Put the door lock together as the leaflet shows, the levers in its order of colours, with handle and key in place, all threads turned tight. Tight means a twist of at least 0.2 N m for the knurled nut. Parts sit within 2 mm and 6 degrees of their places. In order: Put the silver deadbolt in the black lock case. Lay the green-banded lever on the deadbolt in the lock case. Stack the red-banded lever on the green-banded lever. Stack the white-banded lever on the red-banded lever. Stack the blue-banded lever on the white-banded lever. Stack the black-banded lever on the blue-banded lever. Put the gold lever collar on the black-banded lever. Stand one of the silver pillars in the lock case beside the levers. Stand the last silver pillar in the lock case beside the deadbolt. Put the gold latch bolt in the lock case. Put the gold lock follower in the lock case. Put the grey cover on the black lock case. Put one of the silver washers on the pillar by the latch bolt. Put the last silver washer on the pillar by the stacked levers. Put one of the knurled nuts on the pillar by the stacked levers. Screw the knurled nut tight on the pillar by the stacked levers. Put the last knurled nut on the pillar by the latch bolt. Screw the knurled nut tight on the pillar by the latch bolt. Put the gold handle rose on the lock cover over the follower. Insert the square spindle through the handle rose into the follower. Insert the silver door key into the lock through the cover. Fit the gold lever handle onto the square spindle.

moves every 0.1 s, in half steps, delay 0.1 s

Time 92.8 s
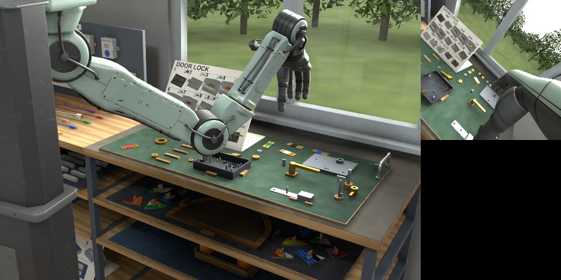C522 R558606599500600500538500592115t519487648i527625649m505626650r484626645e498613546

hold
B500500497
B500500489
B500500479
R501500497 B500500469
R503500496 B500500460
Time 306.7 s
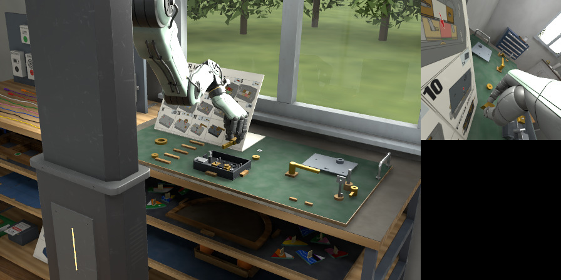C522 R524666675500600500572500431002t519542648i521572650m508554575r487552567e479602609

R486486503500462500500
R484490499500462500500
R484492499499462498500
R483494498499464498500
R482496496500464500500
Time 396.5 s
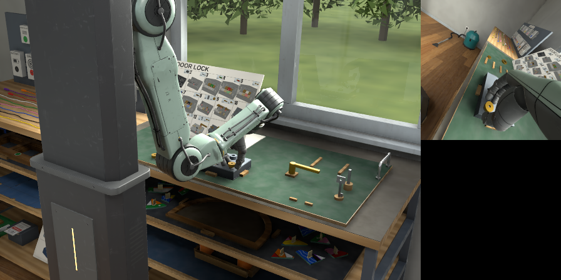C522 R520668622500600500430500572031t519531648i531581650m508581650r487549579e481635552

Rt500499501i500498500m500499500
Rt500503501i500495500m500496500
R499500498500502500500t500504501i500493500m500495500
R499500498500504500500t500506500i500493500m500494500
R500500500500508500500t500506500i500493500m500494500
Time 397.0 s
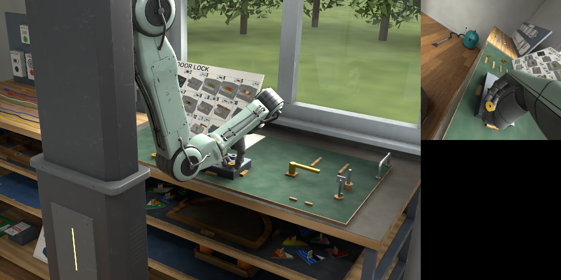C522 R520668622500600500431500572024t519534649i531576650m508577650r487549579e481635552

R500500500500516500500t500506500i500493500m500494500
R500500500500528500500t500501499i499493499m500499499
R500500500500554500500t501508498i499496498m499496498
R500502500500578500500t502515495i498494497m499494496r500500497
R500500500502584499500t503519495i498493497m499492497
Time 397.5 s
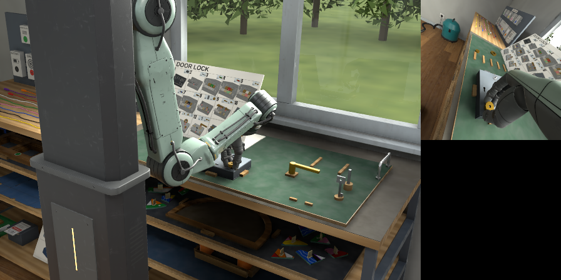C522 R520668622499600500459500591017t519536649i531570650m508573650r487549579e475636547

R500500500501580497500t503519494i498491497m500492497r500500496
R500498500501574497500r500500497
R500498500501568497500r500500497
R500500500502564499500r500500497
R500498500502562499500r500501497
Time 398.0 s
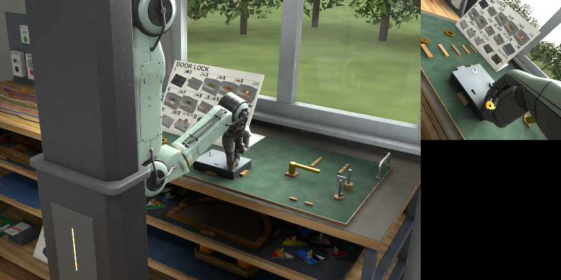C522 R520668622500600500529500596015t519538648i531571650m508573650r487549574e459637534

R500498500500558500500
R500500500499558498500r500501497
R500498500499558498500
R500498500500558500500r500501497
R500498500500560500500
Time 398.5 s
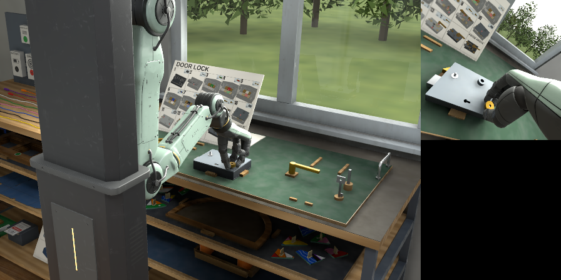C522 R520668622500600500576500565015t519538648i531571650m508573650r487550569e457637528

R500498500500562500500
R500498500500566500500
R500498500500570500500
R500498500498578501500
R502498499498582501500
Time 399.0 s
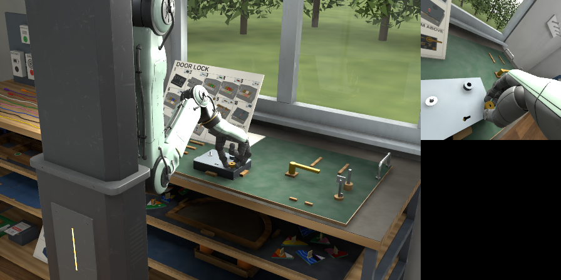C522 R520668622501600501600499508015t519538648i532571650m508573650r487551568e462637536

R500498500498560501500t503517495i497489496r499501499
R500498500498526501500
hold
hold
R500498500500498500500t502512497i499493498m500495498
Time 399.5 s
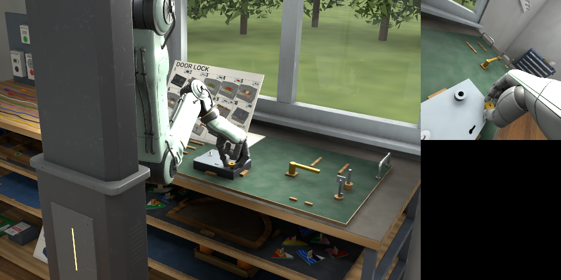C522 R520668622500600500596500472015t519538649i531571650m508573650r486552567e466637548

Rt500503499i500498499m500499499
R499498498500496500500t499500500i500501500m500501500
R500498500500494500500t500499500
R500498500500490500500i499501500m500501500
R500500500500480500500t500499500m500501500
